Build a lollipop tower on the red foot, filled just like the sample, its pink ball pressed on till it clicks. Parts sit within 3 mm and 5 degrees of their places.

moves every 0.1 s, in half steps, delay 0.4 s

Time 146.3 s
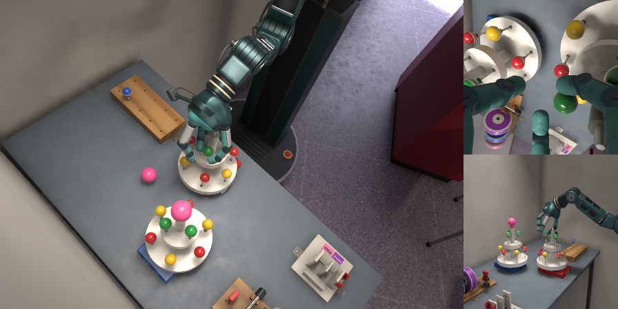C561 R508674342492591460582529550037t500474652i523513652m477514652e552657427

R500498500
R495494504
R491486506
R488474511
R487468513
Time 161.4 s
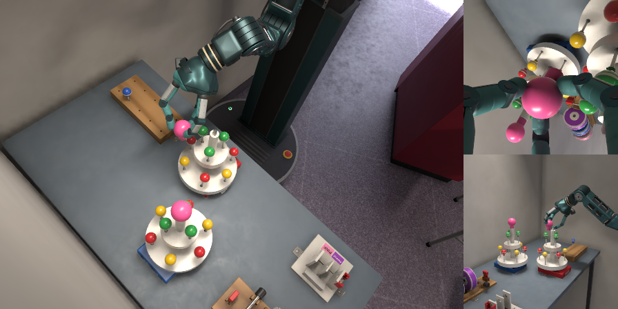C561 R501663355478578442598516485033t500476651i523513652m479512651e555659432

R517508500
R506522499
R500518500
hold
hold
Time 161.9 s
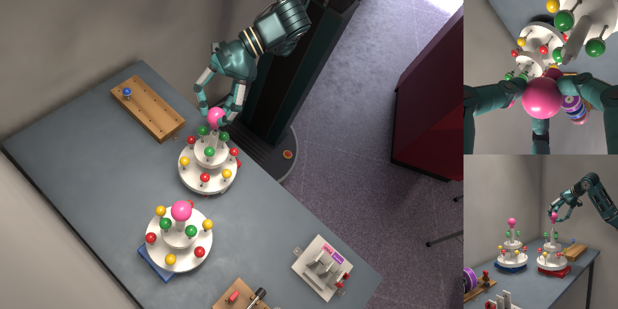C561 R515653355476579443597516482033t500476651i523513652m479512651e558658430

hold
R499504497503500502500
R498510496507500505500
R498512496507500505500
R499514497i457474463m541477466
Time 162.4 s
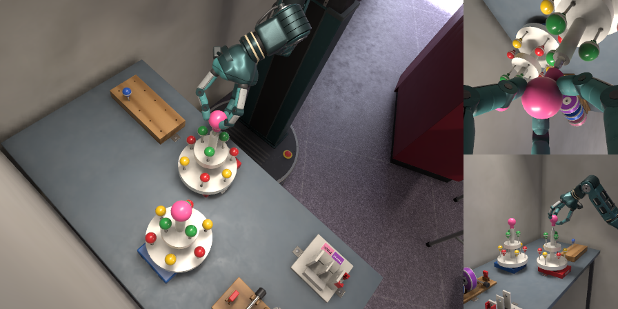C561 R515656355476579443597516482033t500476651i523513652m479512651e559659431

R500514500i457474463m541477467
R500514500i457474463m541477467
Ri457474463m541477466
Ri457474463m541478466
R500500500i457474463m541478466
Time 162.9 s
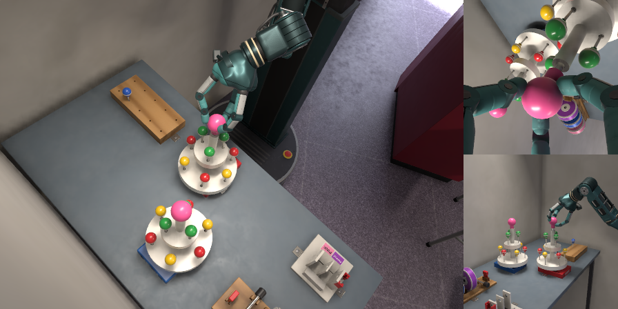C561 R515659355474580446597519483033t500476651i523513652m479512651e559659432

Ri457473463m541478467
R500502500i457473463m541478467
R498508499i457473463m541478467
R498516499i457473463m541478467
R498520496i457473463m541478467
R496526495i457473463m541478467
R496534492i457473464m541478467
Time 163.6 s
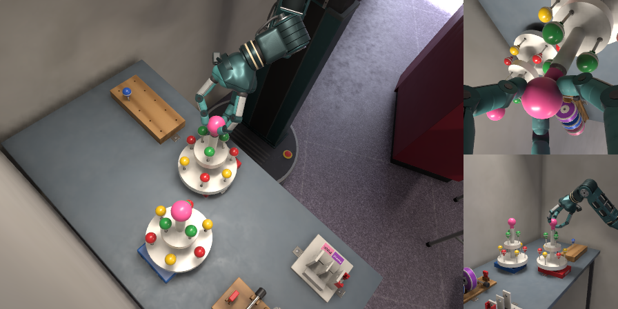C561 R515661355474580446597519483033t500476651i523513652m479512651e559659433

R495540489i457475465m541476465
R493538488
hold
R496526492507500497500
R496512495
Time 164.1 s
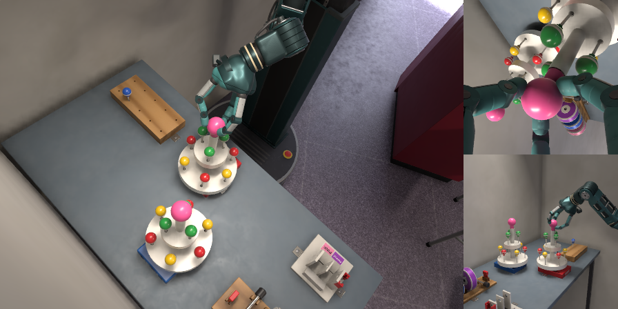C561 R515662355473578444596520482033t500476651i522513651m479512651e560660434

R497504498
R498496499
hold
hold
Rt500528485i464479476m533481477
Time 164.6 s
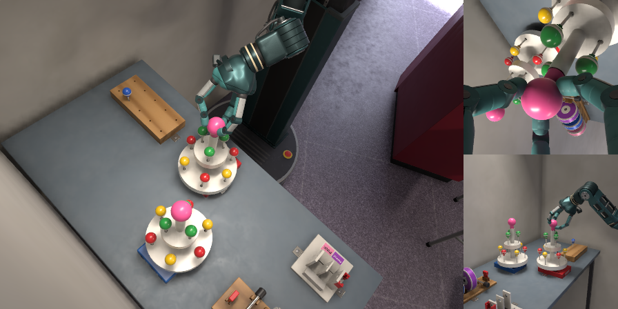C561 R515662355474580445596520483033t500476651i523513651m479512651e560660434

Rt500510496i486492494m513493494
Rt500499500i500500501m500500501
R498498499t500499500i501500500m499500500
Rt500499500i501500500m499501500
Rt500498499i501500499m499501499
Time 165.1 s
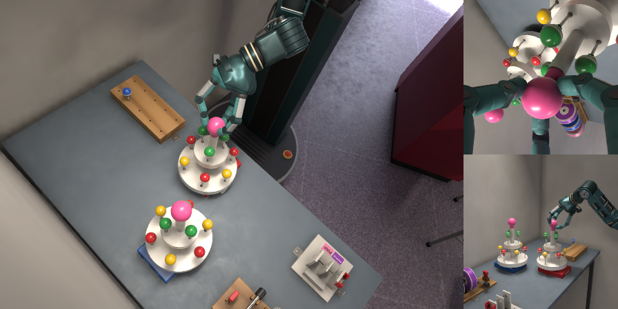C561 R515662355474580446597519483034t500476651i523514652m479512651e560660433

Rt500494500i503502499m495503500
Rt500493501i505503500m493504501
Rt500494501i505503500
Ri502501501
R501498503
R501486506t500499500
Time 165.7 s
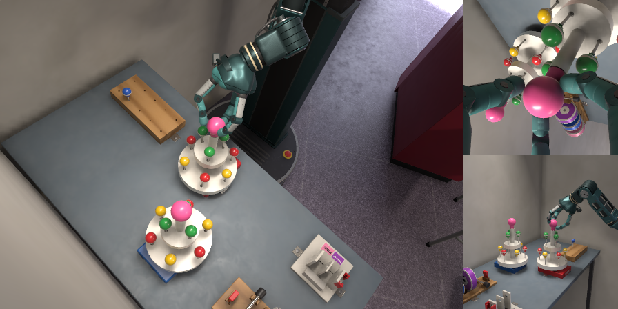C561 R515662355474580446597520483044t500470651i528516652m475515651e560659433

R504470508
R507460512
R510454514
R518450510
R528448502500502500500
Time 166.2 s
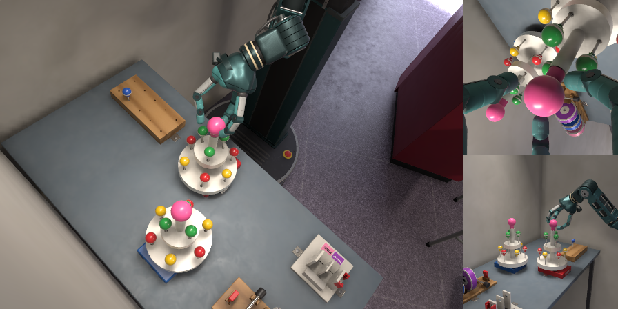C561 R515659355474580446597520483053t500465652i531518653m470517652e559659432

R536450498500498500500
R538454494500494500500
R527464496
R515478503501500498500
R503498507501502498500
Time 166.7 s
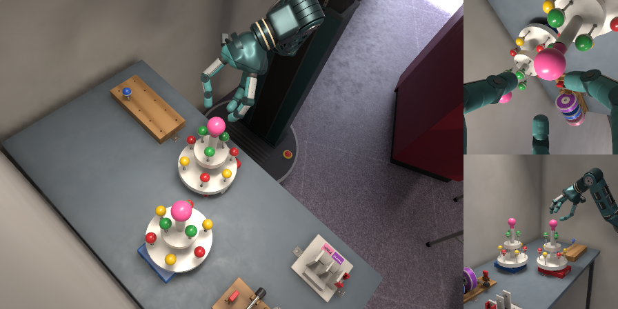C561 R520646358474580446596520482053t500465652i531518653m470517652e560656423

R498512506500502500500
R498512503
hold
hold
hold
